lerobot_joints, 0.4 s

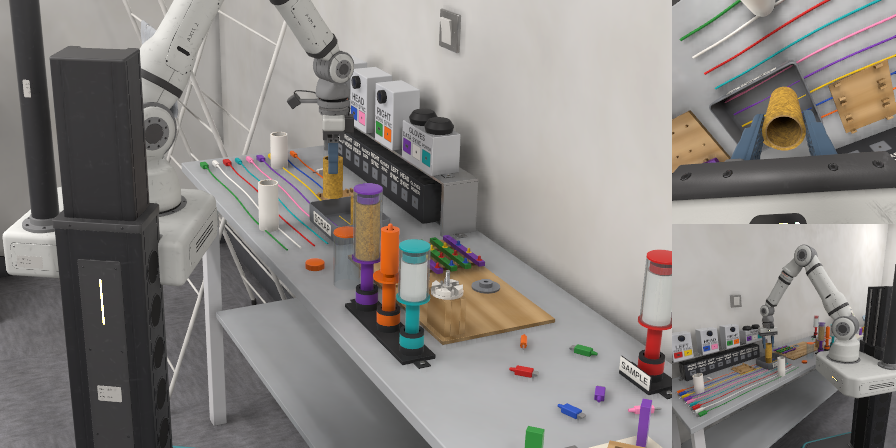R joints 46 27 118 0 35 34, 382 -329 142, 0 1 -100, 99 17 0, 42. Torso joints 518. Base. Camera -1940 -694 919, 92 14 -36, 15 -99 0
{"j1.pos": 45.6, "j2.pos": 27.3, "j3.pos": 117.5, "j4.pos": 0.4, "j5.pos": 35.4, "j6.pos": 34.1, "grip.pos": 38, "t1.pos": 517.6, "forward.pos": 0.0, "left.pos": 0.0, "turn_left.pos": 0.0}

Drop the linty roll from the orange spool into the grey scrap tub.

{"j1.pos": 45.7, "j2.pos": 28.0, "j3.pos": 117.9, "j4.pos": 0.4, "j5.pos": 34.4, "j6.pos": 33.9, "grip.pos": 37, "t1.pos": 517.5, "forward.pos": 0.2, "left.pos": 0.0, "turn_left.pos": 0.0}
